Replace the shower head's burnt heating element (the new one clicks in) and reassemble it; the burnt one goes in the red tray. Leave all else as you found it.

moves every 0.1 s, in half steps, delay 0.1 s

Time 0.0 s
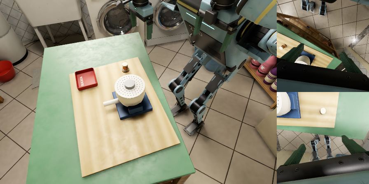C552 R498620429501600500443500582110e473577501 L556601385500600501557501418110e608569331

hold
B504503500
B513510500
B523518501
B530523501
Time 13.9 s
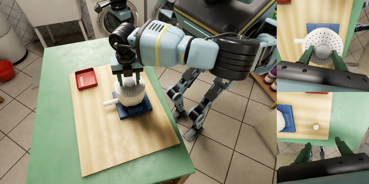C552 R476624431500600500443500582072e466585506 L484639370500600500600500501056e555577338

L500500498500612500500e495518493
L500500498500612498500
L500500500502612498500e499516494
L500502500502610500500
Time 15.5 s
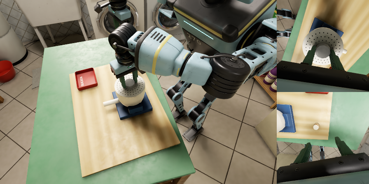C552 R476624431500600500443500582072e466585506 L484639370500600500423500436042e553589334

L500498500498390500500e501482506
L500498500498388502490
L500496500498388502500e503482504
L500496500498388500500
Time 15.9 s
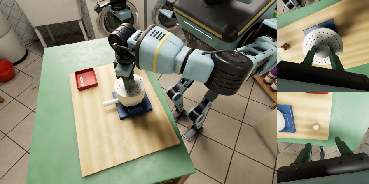C552 R476624431500600500443500582072e466585506 L484638370500600501484501401041e553587334

L500496500496388501500e503478508
L500494502496388501500
L500494502496388501500e502474512
L500494502496390499500
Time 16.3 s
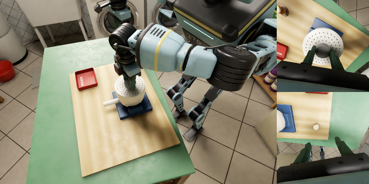C552 R476624431500600500443500582072e466585506 L484638370499600501571501430041e554582335

L500494502496390499500
L500492502498388498500e499474516
L500492502498388498500e499472518
L500492502498388498500e499474518
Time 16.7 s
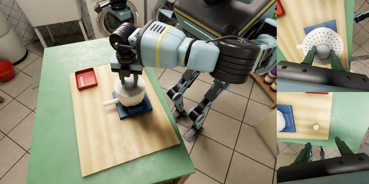C552 R476624431500600500443500582072e466585506 L484638370499600501600501495041e555579337

L500492502500388498500e497476519
L498490502500392498500e503478516
L498490502500412498500e502482514
L498490502500436500500e498486513
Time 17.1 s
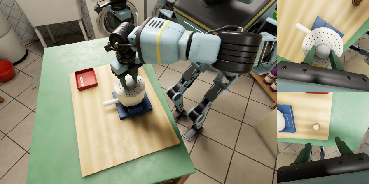C552 R476624431500600500443500582072e466585506 L484638370500600500568501573041e556573340

L500494502500466500500
hold
L502502500502498500500
hold
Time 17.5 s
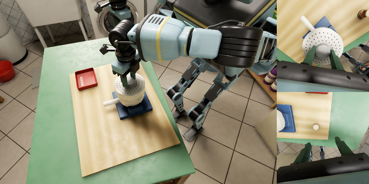C552 R476624431500600500443500582072e466585506 L484637370500600500556501583041e556572341

hold
L500486500
R502500498 L502470498
R503502483500502500500 L506452487
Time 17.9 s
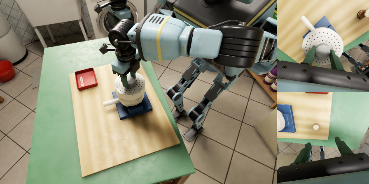C552 R476624431500600500443500582072e466585506 L484634370500600500556500583041e556571341

R506504464 L516446473
R509508434500502500500 L529462444e538482471
R512510407500504500500 L543486419e551490453
R516512394 L549498406e557498445
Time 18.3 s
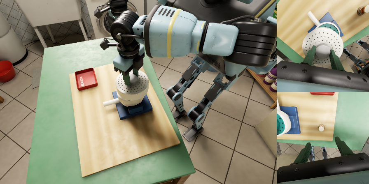C552 R477625421500600500444500583072e465584498 L489626361500600500556500583041e561568338

R517514391500504500500 L550500404e558502447
R515514392 L551500408
R514512392498504500500 L549498408
R515512392498504500500 L549498406
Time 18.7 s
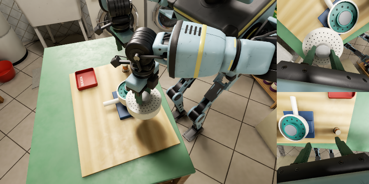C552 R480628397500600501446500584072e466582475 L499626341499600500556500583041e574568326

R516514394498504500500e535502400 L549500406e555510464
R513522402 L549500410e552508471
R510528417500504502500 L546498417
R507534448 L533500435
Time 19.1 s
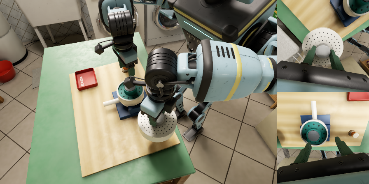C552 R483632375500600500449500586072e473584453 L510626321500600500556500583041e586571318

R502534477498502500500 L521500460e519524480
R497522496 L509498482
hold
R500500500
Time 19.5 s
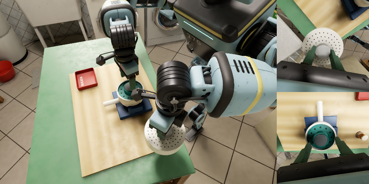C552 R484637370500600500450500587072e475587447 L514626313500600500556500583041e591575314

hold
R500502500500500500497
R506512497500500500497
R509524492500500500497
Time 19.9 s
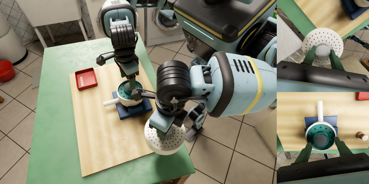C552 R484638370500600500450500587069e475587447 L514626313500600500556500583041e591575314

R509538492
R505544495500500500497
R502536498 L500500500
R500522500
